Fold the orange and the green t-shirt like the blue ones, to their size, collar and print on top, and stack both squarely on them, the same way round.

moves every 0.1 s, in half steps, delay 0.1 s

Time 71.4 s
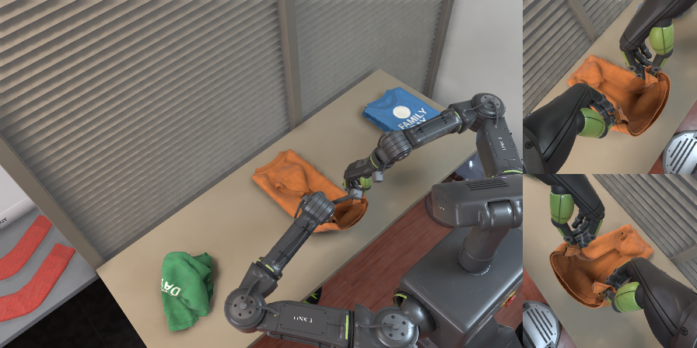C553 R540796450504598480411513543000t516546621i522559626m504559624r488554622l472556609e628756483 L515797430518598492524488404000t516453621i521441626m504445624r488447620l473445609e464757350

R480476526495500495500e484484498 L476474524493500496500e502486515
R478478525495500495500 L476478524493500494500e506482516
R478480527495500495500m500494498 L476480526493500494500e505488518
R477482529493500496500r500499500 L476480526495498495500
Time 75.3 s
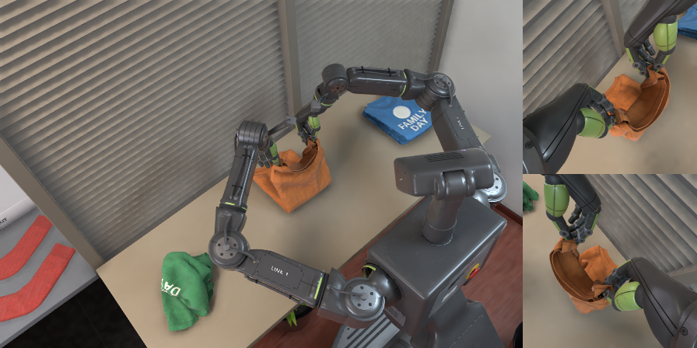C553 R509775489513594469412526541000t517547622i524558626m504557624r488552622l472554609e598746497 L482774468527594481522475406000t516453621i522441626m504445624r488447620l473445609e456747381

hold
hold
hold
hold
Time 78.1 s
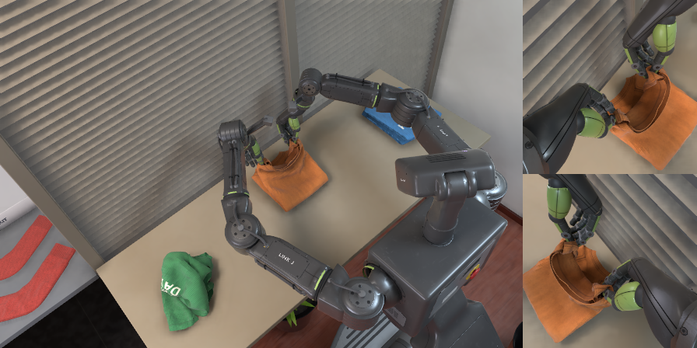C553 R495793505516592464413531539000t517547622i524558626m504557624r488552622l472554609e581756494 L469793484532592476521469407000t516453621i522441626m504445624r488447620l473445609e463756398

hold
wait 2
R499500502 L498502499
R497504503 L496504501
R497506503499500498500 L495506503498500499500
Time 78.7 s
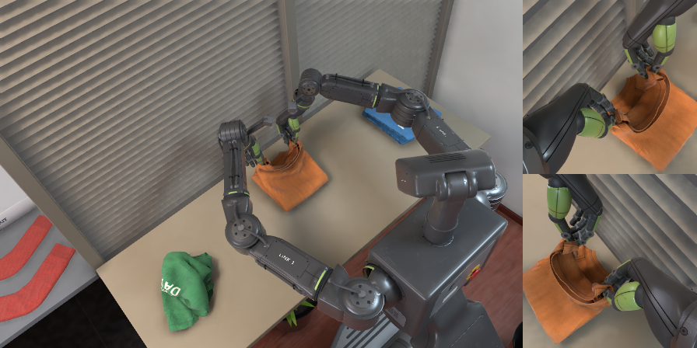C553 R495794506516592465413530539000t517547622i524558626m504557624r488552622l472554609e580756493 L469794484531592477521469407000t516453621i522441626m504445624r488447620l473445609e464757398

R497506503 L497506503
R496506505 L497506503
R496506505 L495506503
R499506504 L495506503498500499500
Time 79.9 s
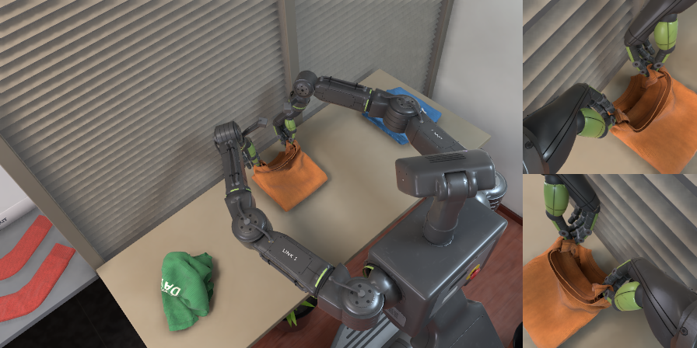C553 R492799510518591462414533539000t517547622i524558626m504557624r488552622l472554609e574758490 L465799487533591474520467408000t516453621i522441626m504445624r488447620l473445609e467759403

R501510502 L498508499
R500508500 L498508501
R500508500 L500510500
R499508502 L500508500
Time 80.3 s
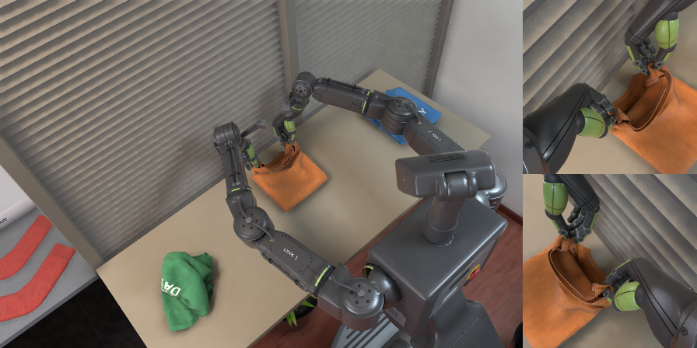C553 R492802510519591462414534538000t517547622i524558626m504557624r488552622l472554609e573759490 L464802488533591474520466408000t516453621i522441626m504445624r488447620l473445609e468759404

R499508502 L498508499
R500508500 L498508499
R502508499 L499508498
R502508501 L501508498500500500500
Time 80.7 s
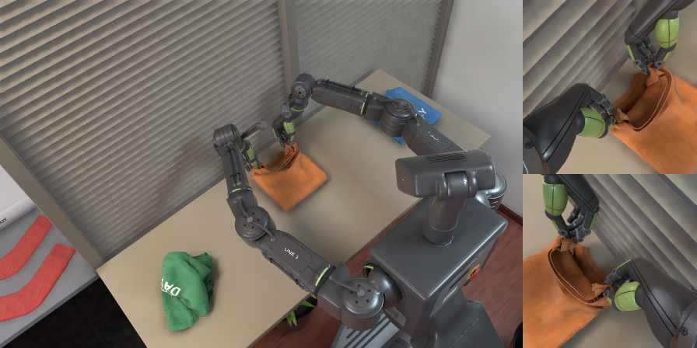C553 R491804511519591462414534538000t517547622i524558626m504557624r488552622l472554609e572760489 L464804489533591474520466408000t516453621i522441626m504445624r488447620l473445609e469761405

R502508501 L501508498
R502508499 L501510498
R502508499 L501510498
R502510501 L501508498
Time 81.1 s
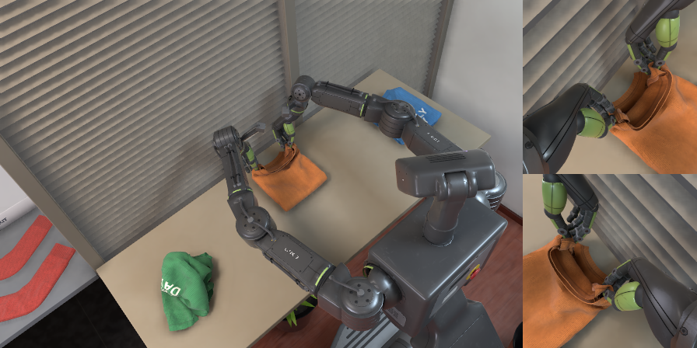C553 R491806512519591462414534538000t517547622i524558626m504557624r488552622l472554609e571762489 L463806489533591474520466408000t516453621i522441626m504445624r488447620l473445609e469762405

R502510501 L501508498
R502508499 L501508498
R502504499 L501506498
hold
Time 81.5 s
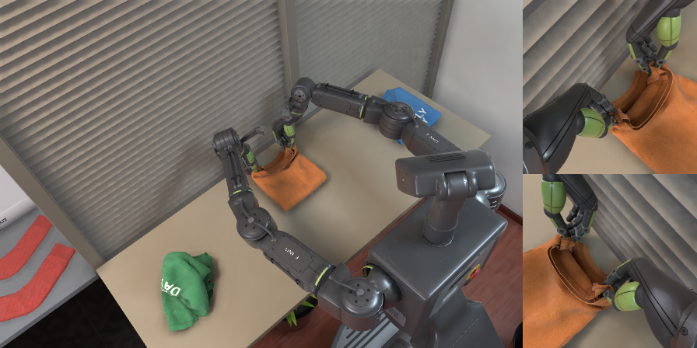C553 R491809512519591462414534538000t517547622i524558626m504557624r488552622l472554609e571763489 L463809489533591474520466408000t516453621i522441626m504445624r488447620l473445609e470763406

R503498497
hold
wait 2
L503496497
L504496495
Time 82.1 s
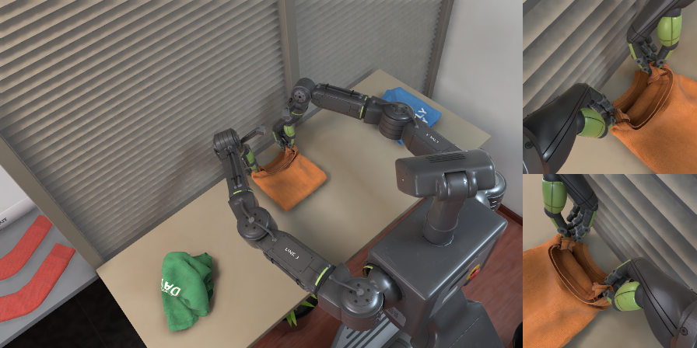C553 R491809512519591462414534538000t517547622i524558626m504557624r488552622l472554609e571763489 L462809489533591474520466408000t516453621i522441626m504445624r488447620l473445609e470763406

hold
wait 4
Rt501519490i496482493m500495498 Lt501486494i499514495m501503499
Rt500510496i496488496m500496500r500502500l500502500 Lt501491496i499511496m501501499r500499501
Rt499495501i497497498m500501501r500506500l500506500 Lt500493497
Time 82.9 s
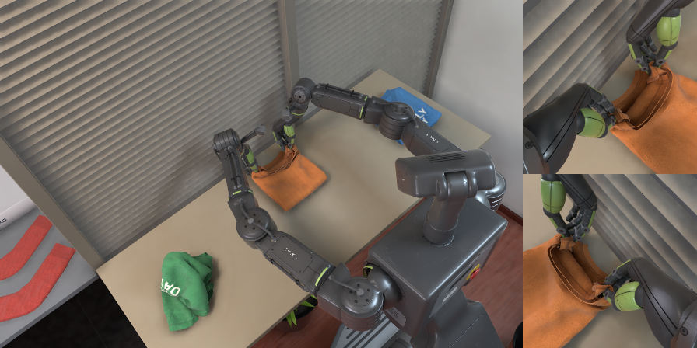C553 R491809512519591462414534538000t517547622i523559626m504556624r488552622l472554609e571763489 L463809489533591474520466408000t516453621i522441626m504445624r488447620l473445609e469763405

R503496497t499489502i499500499m500502501r500507500l501506500 L503496497t499500500i499507498m500499500r500497501l500498500
R503494497t500485502i500503499m500506500r500508500l501506500 L503494497t499511502i499500499m500495501r500493501l500493500
R502494499t500486501l500505500e495490496 Lt499515503i499498499m500494501r500492501l500493500
R502494499i500506500m500506500r500506500l500507500 L501494496t499517503i499494500m500492501r500492500l500492500
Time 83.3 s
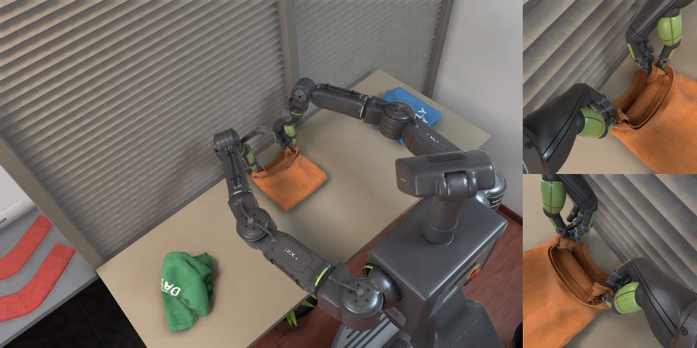C553 R491809512519591462414534538007t515537624i521559625m504559625r488559622l473560609e571763489 L463809489533591474520466408000t516456622i521441625m504443624r488444621l473442609e469763405

Rt500497500i500504500l500505500 L501494496t499510502m500495501r500495500l500494500
R503494497501500502500t500497500i500505500m500505500r500505500l500505500 L501494496502500501500t500507500i500494500m500495500r500494500l500493500
Rt500498500 L501494496503500503500t500503500r500496500
R504494499503500503500t500496500i500505500m500505500r500505500l500505500 L499494496t500505500i500495500m500495500r500495500l500495500e496492493
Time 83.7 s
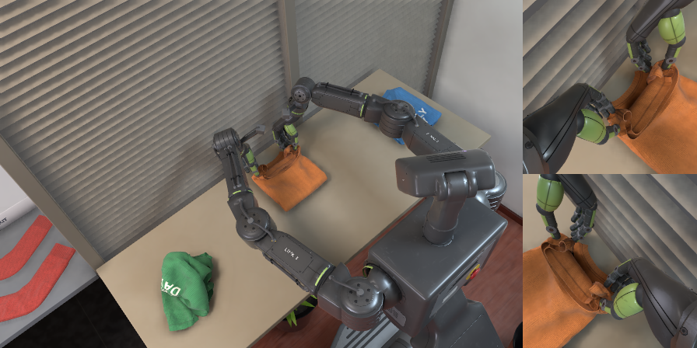C553 R491808512518591463414533539022t515528624i521565625m504565625r488566622l473567609e572762489 L463808489533591474520467408022t515472625i521435625m504435625r488435622l473433609e469763405

R505492497r500503500 L500492494503500503500
R507490498503500503500t500497500r500502500 L500490494503500503500r500497500l500497500
R506484500505500505500r500501500 L499486496505500504500
R506480502509500507500r500501500l500501500 L500480494507500506500
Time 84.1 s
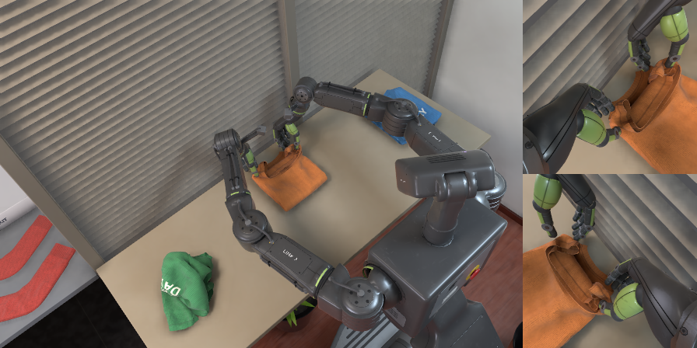C553 R492807513517592465413531539030t515525624i521570625m504570625r488570622l473572609e574762491 L462807488531592476521469407031t515476625i521430625m504430625r487430622l473428609e467761403

R506474502509500507500 L500472494509500507500
R506468500509500507500t500499500i500501500m500501500 L498466493510500507500t500501500i500499500m500499500
R508460500509500507500 L498460493509500507500
R508460502507500506500 L496460493507500506500
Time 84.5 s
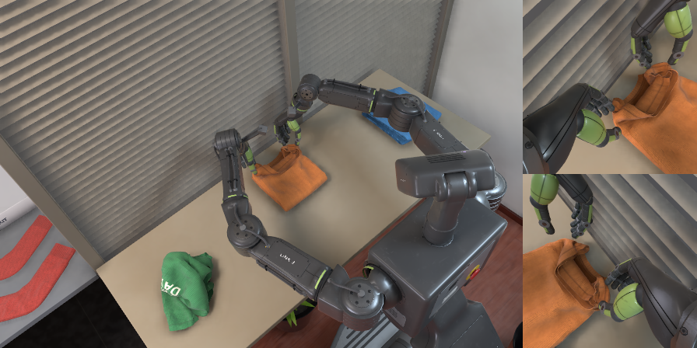C553 R492802514512595470412524541031t515524624i521570625m504570625r488571622l472573609e579760493 L461802488527595482522476405032t515476625i521430625m504430625r487429622l473427609e463760398

R506468502505500505500 L497466495507500504500
R504480499503500503500 L499478496
R502488499 L501490496501500502500
hold
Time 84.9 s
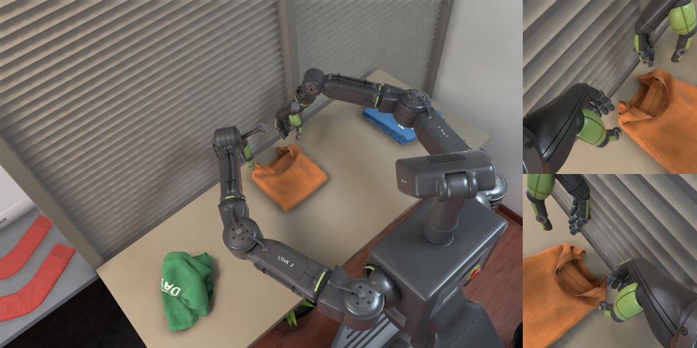C553 R493796514509596474411519542033t515523624i521571625m504571625r488571622l472573609e582757494 L460796487524596487523481404033t515477625i521429625m504429625r487429622l473427609e462757396

L501498498500500500500
hold
hold
R503498497501498502500r500501500l500501500 L506498493
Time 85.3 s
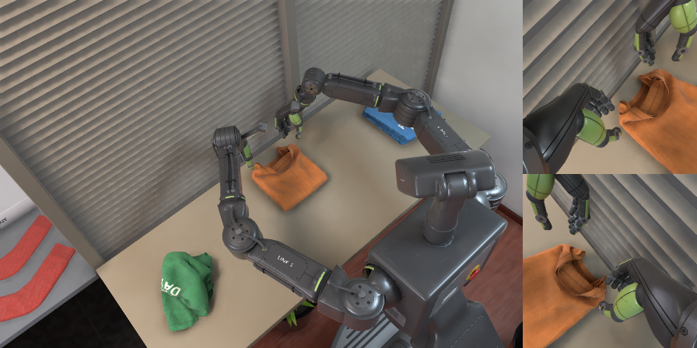C553 R493795514509596474411519542033t515523624i521571625m504571625r488571622l472573609e582757494 L460795487523596487523481404033t515477625i521429625m504429625r487429622l473427609e462757395

R504498493503496503500t500499500 L509498490501498502500t500499500i500501500m500501500
R508496488505490504500 L515498484505496505500
R509496482507484504500t500499500i500501500m500501500r500501500l500501500 L521496477506494508500t500498500i501500500r500502500l500502500
R511496476509480507500 L526496468508494509500t501494499i500502500m500502500
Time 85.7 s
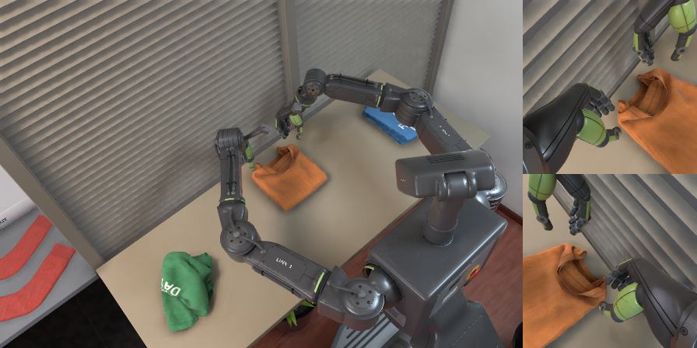C553 R494795513508597477409517539033t515523624i521571625m504571625r488572622l472574609e584757495 L462795486521597488525483405032t515476625i521430625m504430625r487429622l473427609e460757392

R513496470510474507500t500498500i500502500m500502500r500501500l500502500e523500509 L531496463509492511500t500499500i501500500m500501500r500503500l500503500
R514496466512472508500l500501500 L536498462511490513500t500496499i500502500m500502500
R512496466512470510500r500501500l500501500 L538498463511490513500t500499500i500503500m500503500r500502500l500502500
R510498465512470510500 L538500463511492512500t500496499i500502499m500501499
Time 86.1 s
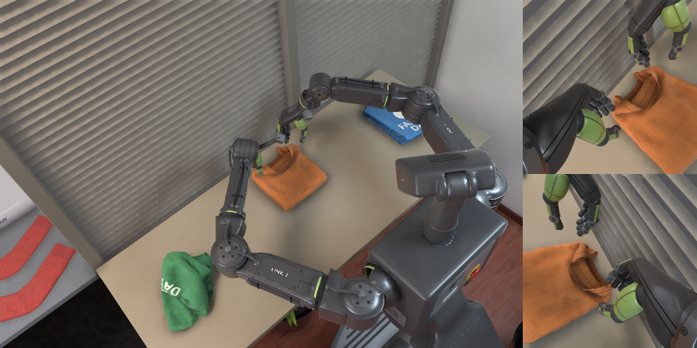C553 R496794508506599486403509523036t515521624i521573625m504573625r487573622l472575609e590758497 L467795479513599496532492406027t515473624i521431625m504431625r488432622l473430609e455757382

R508496465512470510500t500499500i500501500m500501500r500502500l500502500 L535498464511492512500t500499501i500503500m500503500r500502500l500502500
R508496465512470508500r500501500l500501500 L535498466511492513500t500497500m500501500e493494475
R506500464510468507500t500499500r500501500l500501500 L534500468511490513500t500499500m500504500r500503500l500503500e496492484
R504504464507468506500 L533504472509492513500t500497499m500501500
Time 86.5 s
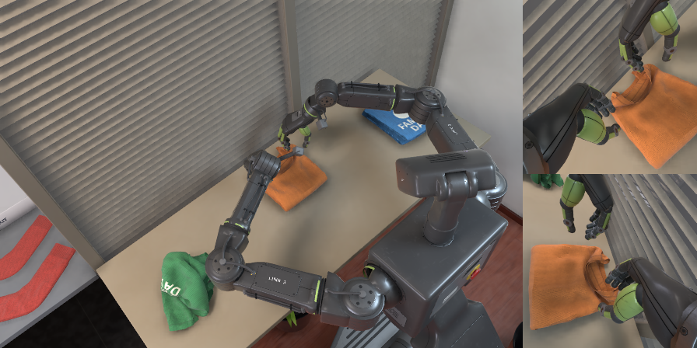C553 R497794501502600497400502501038t515520624i521574625m504574625r487574622l472576609e594760498 L474796471504600506538504408021t515470624i521434625m504434625r488434622l473432609e452756375

R502508465501468502500t500499500i500501500m500501500 L532512474509492511500t500492498i500504499m500502499r500503500l500503500
R498518464500466500500 L533526478507492510500t500499500i500501500m500501500
R495526461500466500500r500501500l500501500 L533534480507492510500t501494498i500504499m500502499r500503500l500503500
R493532460500468500500 L534538485507494510500t500501502i500503501m500504501
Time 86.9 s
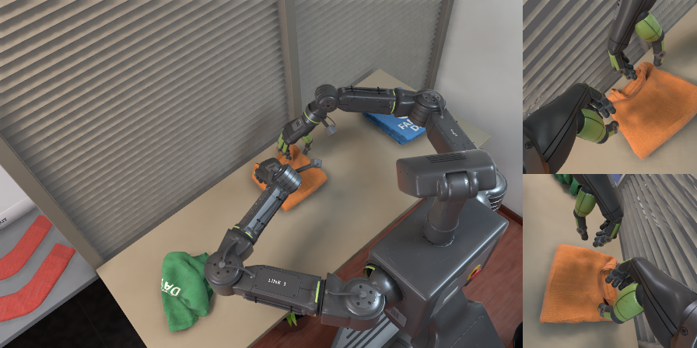C553 R497797494500600500403500476040t515519624i521575625m504575625r487575622l472577609e593763498 L481799466494599513543514411013t515465623i521437625m504437625r488437622l472435609e451758373

R492534462500470500500 L535542487507494510500t500500501i500501500m500500501r500503500l500503500
R492530469500474500500 L530538490508496509500t501491497i499505498m500503499
R495524476500480500500 L523530492507496506500t500499500i500502500m500501500e504518514
R497516482500486500500e489508495 L514520494t500497499i500503500m500502499
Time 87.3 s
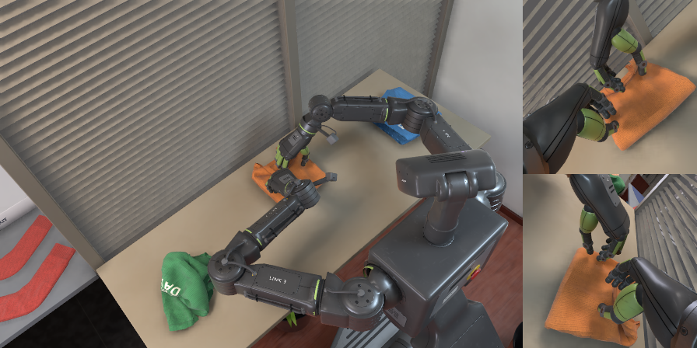C553 R495804486500600500411500455040t515519624i521575625m504575625r487576622l472577610e589768496 L487807464486597519546523414008t516463623i521440624m504439625r488441622l472439609e452763376

R499510487500492500500e490500497 L509512496501498502500t499505502i500497501m500499501
Lt500496499i500501499m500502499
Lt500502500i500500501m500499500
Lt500496499i500503500m500501500r500504500l500504500
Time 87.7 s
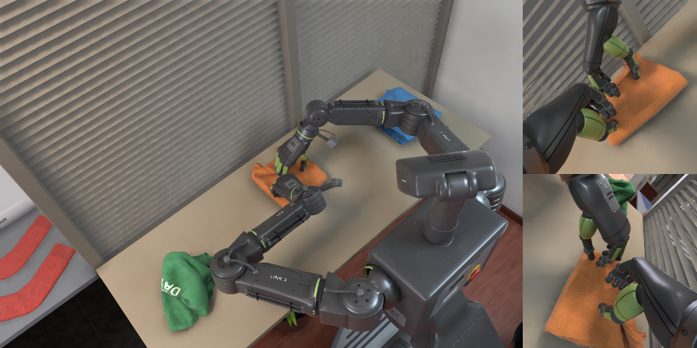C553 R494807484500600501414500449040t515519624i521575625m504575625r487576622l472577610e587769496 L489811463484597520547525415006t516462623i521441625m504440625r488441622l472439609e453765378

Lt500493498i500505499m500502500
Lt500494498
Lt499507502i500497501m500500501r500497500l500497500
Li500497501m500499501
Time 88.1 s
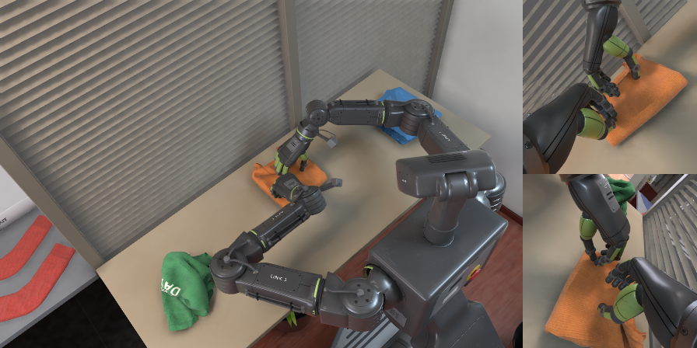C553 R494807484500600501414500449040t515519624i521575625m504575625r487576622l472577610e587769496 L489811463484597520547525415000t516456622i521445624m504442624r488445622l472443609e453765378

L500498500
hold
hold
hold
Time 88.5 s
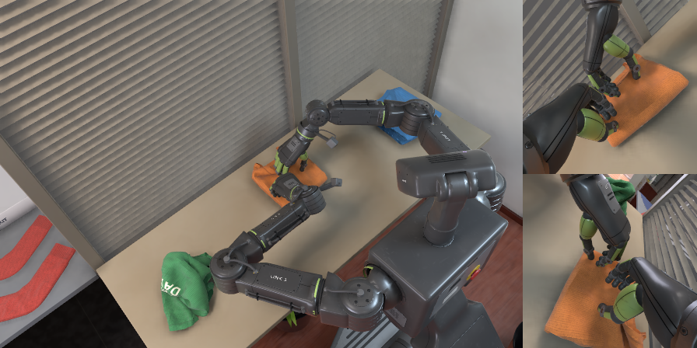C553 R494807484500600501414500449040t515519624i521575625m504575625r487576622l472577610e587769496 L488811463484597520547525415008t515465624i521442625m504441625r488441622l472439609e453765378

L502500499
L502504499
L502508499
L502508499
L502508499
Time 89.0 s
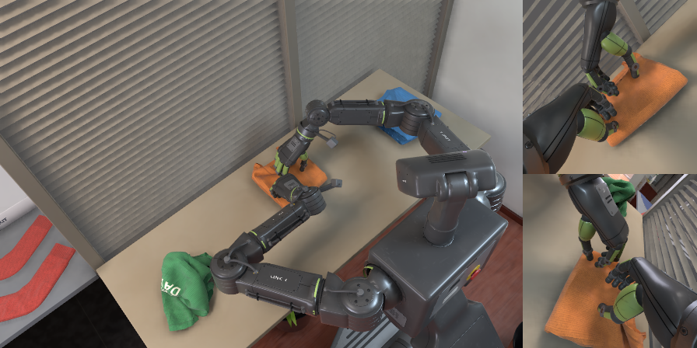C553 R494807484500600501414500449040t515519624i521575625m504575625r487576622l472577610e587769496 L489812463484597520547525415008t515465624i521442625m504441625r487441622l472439609e453766378

L501506498
L501506498
L501508498
L502508499
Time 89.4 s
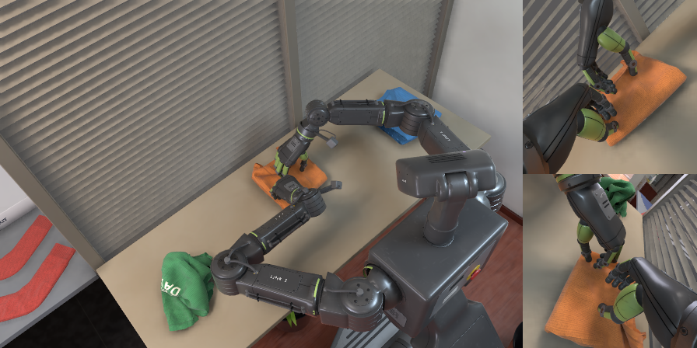C553 R494807484500600501414500449040t515519624i521575625m504575625r487576622l472577610e587769496 L488814463484597520547525415008t515465624i521442625m504441625r488441622l472439609e453767378

L502506501
L502508499
L502508499
L501510498t501501501
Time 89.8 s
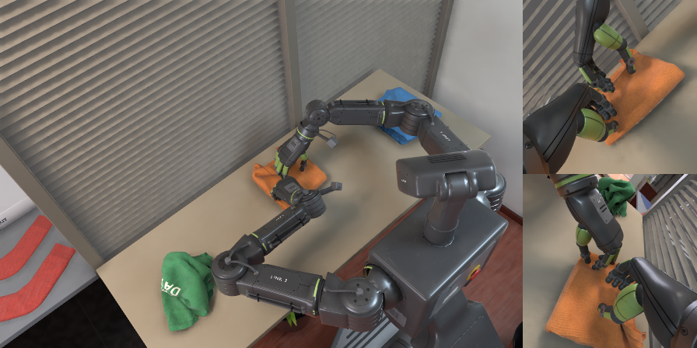C553 R494807484500600501414500449040t515519624i521575625m504575625r487576622l472577610e587769496 L489816463484597520547526415007t514464624i521442625m504441625r488441622l472439609e453768378

L501496498
hold
Lt501503501
hold
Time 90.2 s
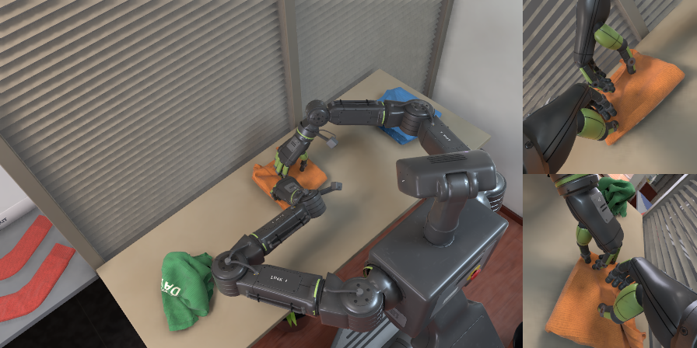C553 R494807484500600501414500449040t515519624i521575625m504575625r487576622l472577610e587769496 L489816463484597520547525415007t515464624i521442625m504441625r488441622l472439609e453768378

hold
Lt501503500
R502500499
R502504499
R502510499 Lt501503501
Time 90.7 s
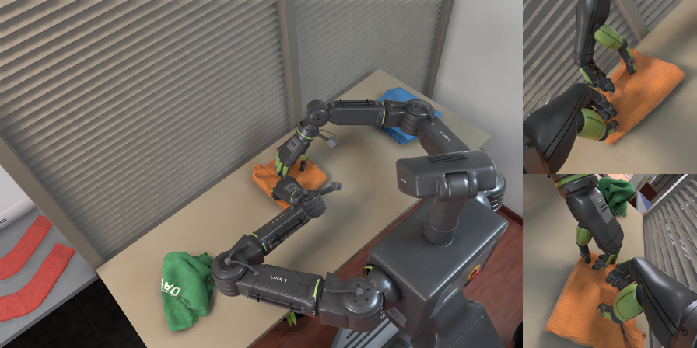C553 R494807484500600501414500449040t515519624i521575625m504575625r487576622l472577610e587769496 L489815463484597520547525415008t515464624i521442625m504441625r488441622l472439609e453768378

R502510499
R501510498
R500508500
R501510498
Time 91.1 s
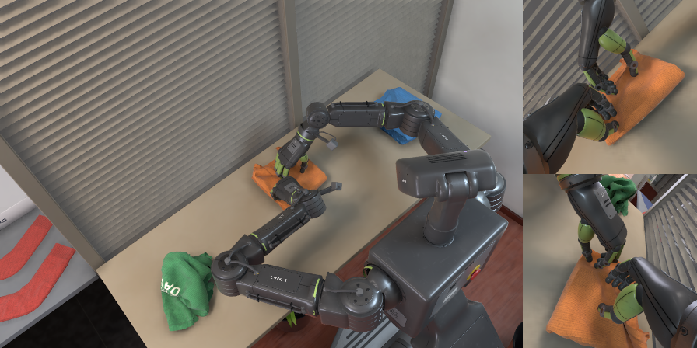C553 R494810484500600500414500449040t515519624i521575625m504575625r487576622l472577610e587770496 L489815463484597520547525415008t515464624i521442625m504441625r488441622l472439609e453768378

R502510499 Lt500503501
R502506499
R502502499
Lt500504501
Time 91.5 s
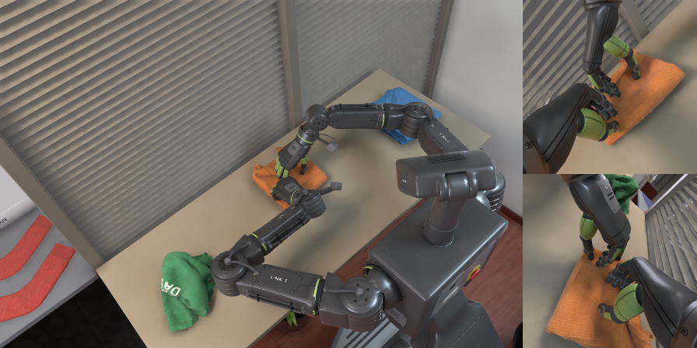C553 R494812484500600501414500449040t515519624i521575625m504575625r487576622l472577610e587772496 L489815463484597520547525415008t515464624i521442625m504441625r488441622l472439609e453768378

hold
hold
R500498500
R499498502
R497498503
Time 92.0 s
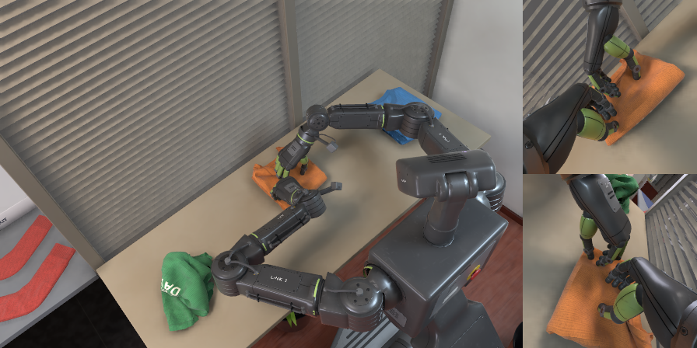C553 R494812484500600501414500449040t515519624i521575625m504575625r487576622l472577610e587772496 L489815463484597520547525415008t515465625i521442625m504441625r488441622l472439609e453768378

R494498507
R493498509
R494498507 Lt500504500
R494498507
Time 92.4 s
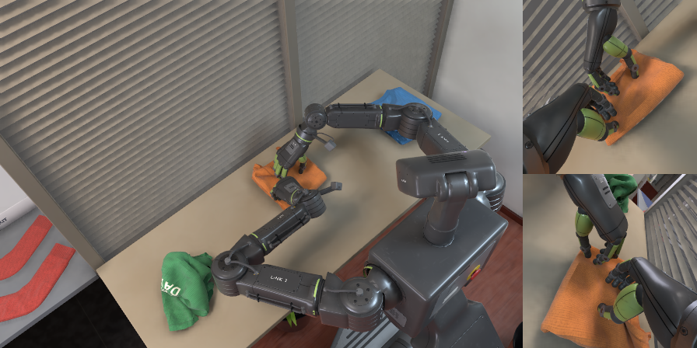C553 R493812486500600500414500449040t515519624i521575625m504575625r487576622l472577610e586772495 L489815463484597520547525415008t515465625i521442625m504441625r488441622l472439609e453768378

R494498507t500499501
R495498509
R495498509
R494498507 Lt500503501
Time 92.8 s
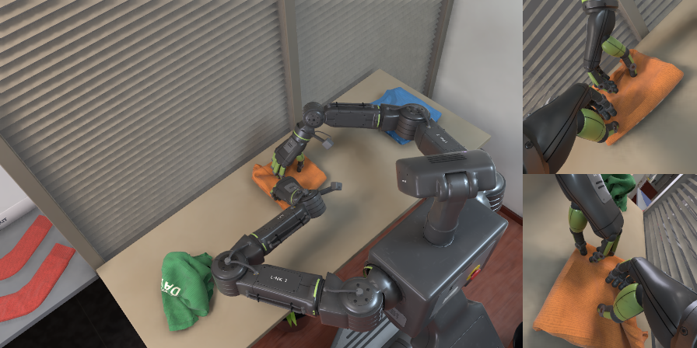C553 R491812488500600500414500449041t515518625i521575625m504575625r487576622l472577610e584772494 L489815463484597520547525415009t515465624i521442625m504441625r488441622l472439609e453768378

R494500507 Lt501500500i500501499m500501499r500506500l500506500
R494500507 Lt501496499i500503499m500502499
R493500509 Lt500495499
R494498507t500500499 Lt500495499i500503500
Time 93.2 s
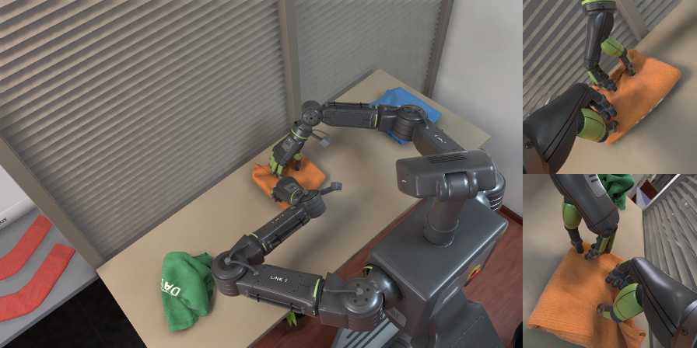C553 R489812490500600500414500449041t515518625i521575625m504575625r487576622l472577610e582772494 L489816463484597520547525415005t515463623i521444624m504443625r487446622l472444609e453768378

R494498507 Lt500497499
R496498507t499501499 Lt500499500i500501500m500501500r500501500l500501500
R495498509 Lt500502501r500502500
R493498509 Lt500503501i500499500
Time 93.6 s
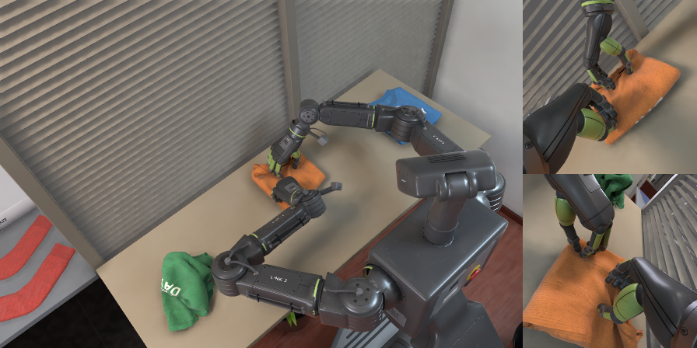C553 R488813491500600500414500449041t515519624i521575625m504575625r487576622l472577610e580772493 L489816463484597520547525415000t515460623i521446625m504444625r487447622l472445609e453768378

R494498507 Ll500501500
R494498507 Lt500502501
R493498509 Lt500502501m500500501
R495498509t500500501 Lt500503501
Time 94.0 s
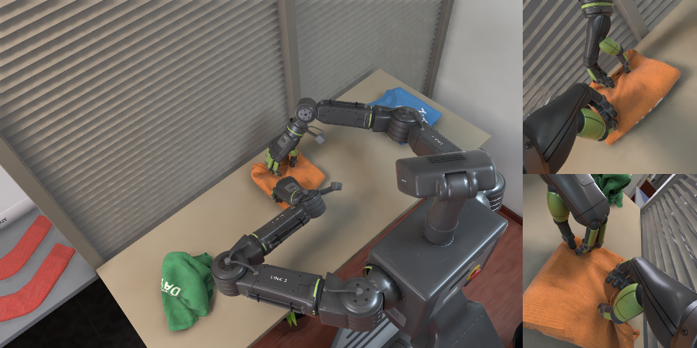C553 R486813493500600500414500449041t515519624i521575625m504575625r487576622l472577610e578771492 L489816463484597520547525415002t515461623i521445625m504444624r487448622l472446609e453768378

R496498507 Lr500501500l501501500
R494498507
R493498509t500499500
R495500509
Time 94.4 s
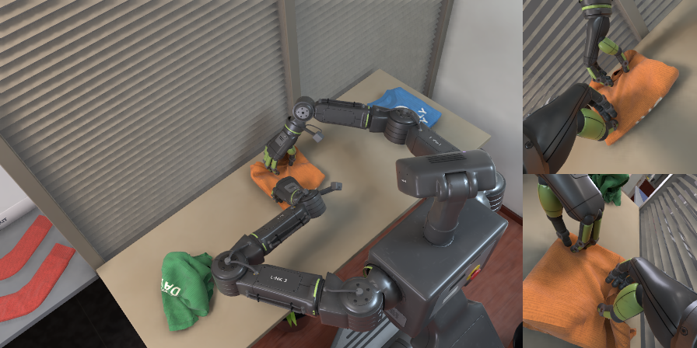C553 R485813495500600500414500449040t515519625i521575625m504575625r487576622l472577610e576771491 L489816463484597520547525415003t515462624i521445625m504444625r487449622l473447609e453768378

R496500507
R494498507
R494498507
R494498507
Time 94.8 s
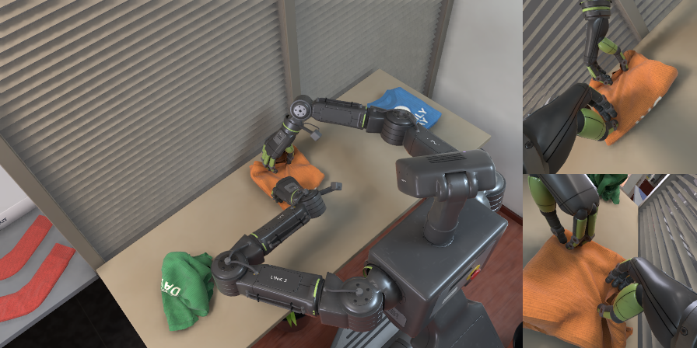C553 R483813497500600500414500449041t515518625i521575625m504575625r487576622l472577610e573771489 L489816463484597520547525415003t515462624i521445625m504444625r487449622l473447609e453768378

R494498507
R496498507
R496498507
R496498507t500501500
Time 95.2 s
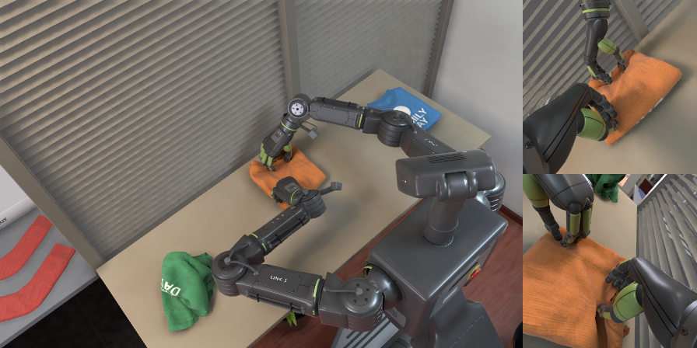C553 R482813499500600500414500449041t515518625i521575625m504575625r487576622l472577610e570770488 L488816463484597520547525415003t515462624i521445625m504444625r487449622l473447609e453768378

R494498507
R493498509
R494500507
R496500507
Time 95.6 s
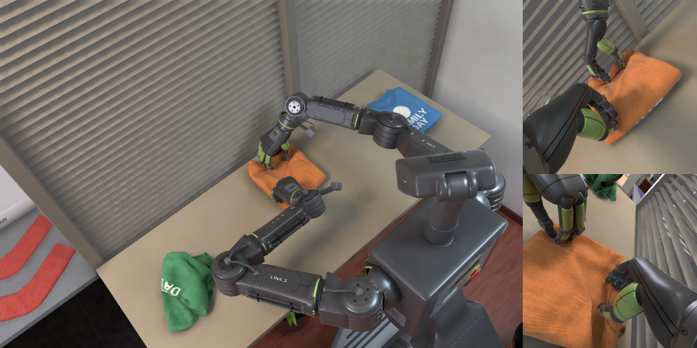C553 R480813501500600500414500449041t515519625i521575625m504575625r487576622l472577610e567769486 L488816463484597520547525415003t515462624i521445625m504444625r487449622l473447609e453768378

R496498507
R496498507
R496500507
R496500507
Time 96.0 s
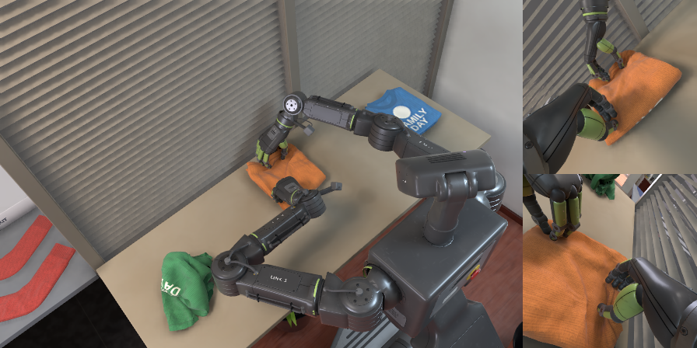C553 R478813503500600500414500449041t515519625i521575625m504575625r487576622l472577610e563768483 L489816463484597520547525415003t515462624i521445625m504444625r487449622l473447609e453768378

R499498504
R499498502
hold
hold
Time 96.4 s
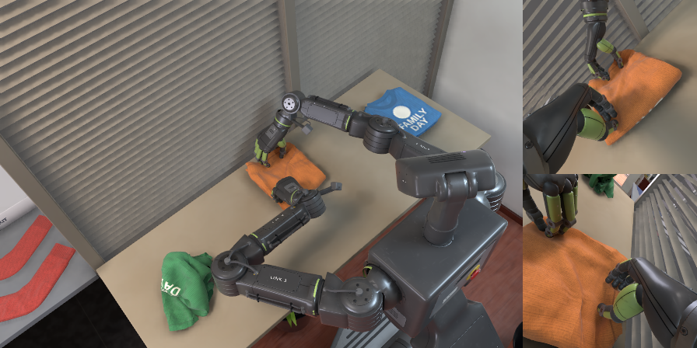C553 R477814505500600500414500449041t515519625i521575625m504575625r487576622l472577610e559767479 L488816463484597520547525415003t515462624i521445625m504444625r487449622l473447609e453768378

hold
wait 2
R507496498
hold
R507498498
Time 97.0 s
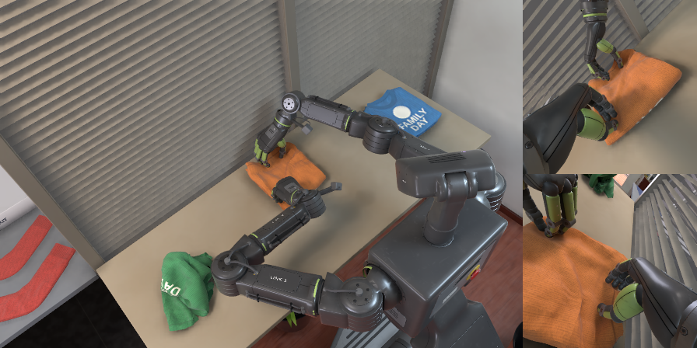C553 R477814505500600500414500449041t515519625i521575625m504575625r487576622l472577610e559767479 L488816463484597520547525415003t515462624i521445625m504444625r487449622l473447609e453768378

hold
hold
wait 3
R503494497t500499500
R503488497500502500500i500501500m500501500r500501500l500501500 L502496499
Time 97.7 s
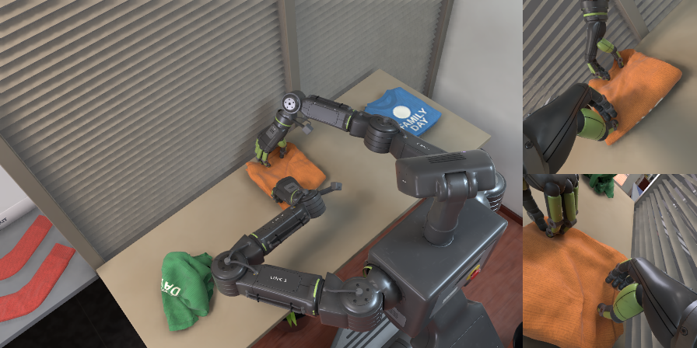C553 R477814505500600500414500449041t515519625i521575625m504575625r487576622l472577610e560767480 L488816463484597520547525415003t515462624i521445625m504444625r487449622l473447609e453768378

R505480497500504500500 L502490499
R505472495502506501500t500499500i500502500m500502500r500501500l500502500 L502486499
R506466493500508500500t500499500 L502482499
R508462494500510500500t500498500r500501500 L503478497i500500501
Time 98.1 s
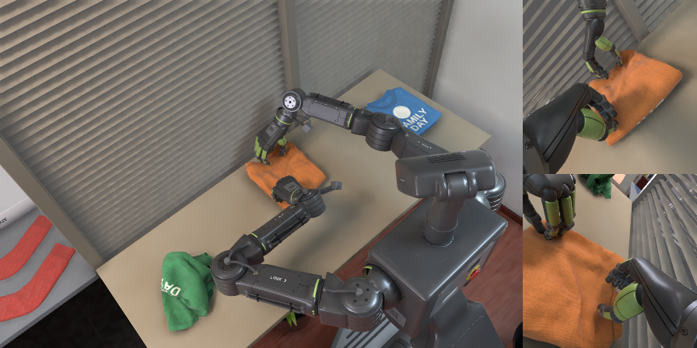C553 R477810504500600501413500451043t515518625i521576625m503576625r487576622l472579610e562766482 L488814463484597520547525415004t515463624i521445625m504444625r487449622l473447609e453768378

R506464493500510500500e519484514 L502474494
R507468491500510500500t500497500i500502500m501502500r500503500l500502500e519482514 L500472494t500501500i500497500m500497500r500493500l499494500
R507478491500516500500 L500470494i500497500l500495500
R507484490499524502500t500496500i500504500m500504500r500504500l500504500 L500470492t500502500i500497500m500497500r500493500l500494500
